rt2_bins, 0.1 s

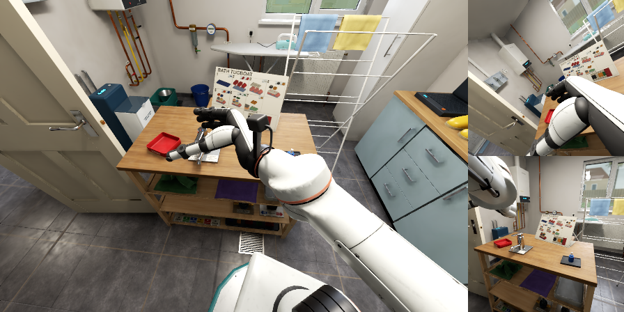R 267 422 375, -19 95 -26, 98 19 -1, 136, tips 21 -15 175, 30 148 177, 6 149 178, -18 150 173, -40 147 146. Base. Camera 12 188 647, 61 27 -74, 40 -92 0

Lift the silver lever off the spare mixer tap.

0 128 128 128 128 128 128 0 128 128 128 128 128 128 128 128 128 128 128 128 128 128 128 128 128 128
